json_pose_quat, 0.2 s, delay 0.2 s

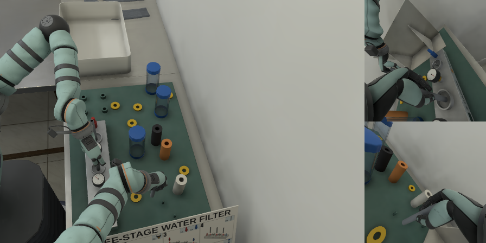R 572 -104 131, 1 0 -100, 99 17 1, 6, tips 13 30 104, 18 50 105, 3 45 105. L 400 31 117, 7 4 -100, -46 89 0, 9, tips 13 -28 104, 18 -47 105, 3 -51 106. Base. Camera 459 -421 985, 25 52 -81, 96 -25 14
{"right": {"position": [0.572, -0.104, 0.131], "rotation": [0.002, 0.643, 0.766, 0.004], "gripper": 0.006, "thumb": [0.013, 0.030, 0.104], "index": [0.018, 0.050, 0.105], "middle": [0.003, 0.045, 0.105]}, "left": {"position": [0.400, 0.031, 0.117], "rotation": [0.037, -0.237, 0.971, 0.011], "gripper": 0.009, "thumb": [0.013, -0.028, 0.104], "index": [0.018, -0.047, 0.105], "middle": [0.003, -0.051, 0.106]}, "base": [0.000, 0.000, 0.000]}

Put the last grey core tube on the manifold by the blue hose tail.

{"right": {"position": [0.480, -0.079, 0.164], "rotation": [-0.002, 0.544, 0.839, 0.000], "gripper": 0.000, "thumb": [0.014, 0.040, 0.101], "index": [0.017, 0.042, 0.102], "middle": [0.003, 0.043, 0.104]}, "left": {"position": [0.400, 0.030, 0.154], "gripper": 0.024, "thumb": [0.013, -0.022, 0.104], "index": [0.018, -0.058, 0.105], "middle": [0.003, -0.058, 0.106]}}
